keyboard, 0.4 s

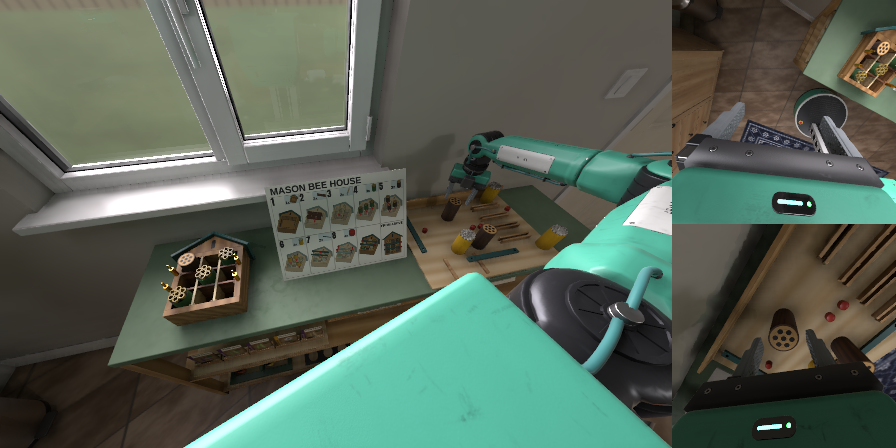R 443 542 617, 0 100 0, 88 0 -48, 62. L -653 213 65, 0 100 0, 88 0 48, 110. Base. Head -28 48. Camera 656, 0 74 67, 100 0 0

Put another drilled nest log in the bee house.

R> f23
